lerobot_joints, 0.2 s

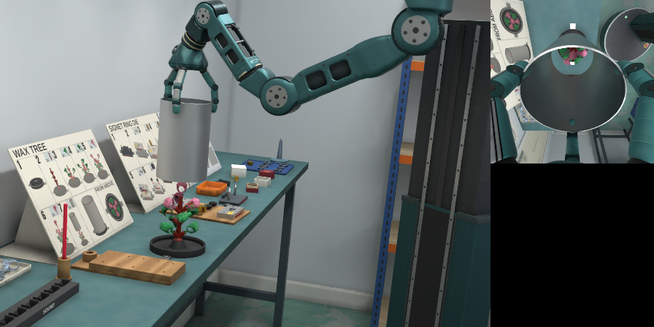R joints 55 54 86 -15 -102 -164, 382 -471 383, 0 1 -100, -20 98 1, 124, tips 0 -70 153, 61 35 153, -61 35 153. Torso joints 826. Base. Camera 1259 1020 570, -58 -80 -19, -82 57 8
{"j1.pos": 54.6, "j2.pos": 54.0, "j3.pos": 85.7, "j4.pos": -15.0, "j5.pos": -102.0, "j6.pos": -164.1, "grip.pos": 84, "thumb_x.pos": 0.0, "thumb_y.pos": -69.9, "thumb_z.pos": 153.2, "index_x.pos": 61.3, "index_y.pos": 35.4, "index_z.pos": 152.5, "middle_x.pos": -60.6, "middle_y.pos": 35.0, "middle_z.pos": 152.8, "t1.pos": 826.3, "forward.pos": 0.0, "left.pos": 0.0, "turn_left.pos": 0.0}

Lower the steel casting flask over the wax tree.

{"j1.pos": 54.6, "j2.pos": 52.0, "j3.pos": 86.5, "j4.pos": -14.9, "j5.pos": -100.9, "j6.pos": -163.8, "grip.pos": 74, "thumb_x.pos": 0.0, "thumb_y.pos": -29.6, "thumb_z.pos": 150.2, "index_x.pos": 8.3, "index_y.pos": 3.4, "index_z.pos": 142.5, "middle_x.pos": -6.6, "middle_y.pos": 8.0, "middle_z.pos": 142.8, "t1.pos": 826.8, "forward.pos": 0.1, "left.pos": 0.0, "turn_left.pos": 0.0}
